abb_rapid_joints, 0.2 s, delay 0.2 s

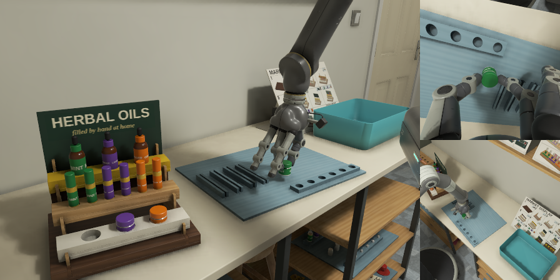R joints 63 42 20 118 -31 28 -97, 398 -320 71, 4 5 -100, 43 90 6, 31, tips 0 -29 175, 30 111 168, 0 25 178, -30 111 168. Torso joints 818. Base. Camera 297 629 475, 32 -89 -34, -94 -34 0
MoveAbsJ [63.1,42.0,20.2,117.5,-31.4,28.4,-97.0], vmax, fine, tool0;
g_MoveTo 30.7;
Set_thumb [0.0,-28.7,175.4];
Set_index [30.3,111.1,167.9];
Set_middle [0.0,25.3,177.8];
Set_ring [-30.3,111.3,167.8];
Set_torso [818.5];
Set_base [0.0,0.0,0.0];

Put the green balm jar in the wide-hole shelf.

MoveAbsJ [60.9,32.1,25.1,120.8,-28.7,35.9,-95.9], vmax, fine, tool0;
g_MoveTo 16.0;
Set_thumb [0.0,-17.5,171.9];
Set_index [30.3,99.9,174.4];
Set_middle [0.0,7.4,171.9];
Set_ring [-30.3,100.0,174.3];
Set_base [0.0,-0.1,0.0];
